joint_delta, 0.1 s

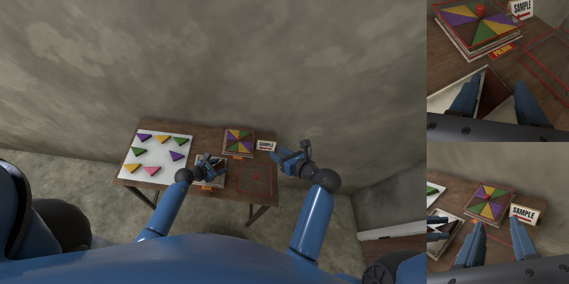R joints 17 -12 123 41 -73 132, 491 -198 194, 69 44 -58, 54 -84 0, 38. L joints -12 -11 93 -136 41 -57, 478 26 36, 57 -59 -57, -72 -70 0, 52. Torso joints 743. Base. Camera 99 9 855, 53 7 -85, 13 -99 0

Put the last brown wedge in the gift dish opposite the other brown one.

L500500501499500500505 B500500500
